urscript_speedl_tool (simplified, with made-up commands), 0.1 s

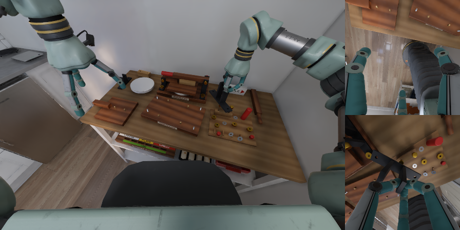R 267 347 450, 1 100 0, 24 0 -97, 3, tips 0 -11 145, 5 7 143, -5 7 143. L -240 230 284, 0 100 0, 91 0 42, 142, tips 0 82 147, 71 -41 147, -71 -41 147. Base. Camera 553, 0 77 64, 100 0 0

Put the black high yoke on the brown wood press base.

right: speedl(in_tool([-0.214, 0.111, 0.064, -0.01, 0.00, 0.98]), a=5)
right: rq_move(211)
right: set_thumb([0.000, 0.000, 0.000])
right: set_index([0.000, 0.000, 0.000])
right: set_middle([0.000, 0.000, 0.000])
left: speedl(in_tool([0.007, -0.017, 0.000, 0.00, 0.00, 0.00]), a=5)
left: rq_move(0)
left: set_thumb([0.000, 0.000, 0.000])
left: set_index([0.000, 0.000, 0.000])
left: set_middle([0.000, 0.000, 0.000])
set_base([0.000, 0.000, 0.00])
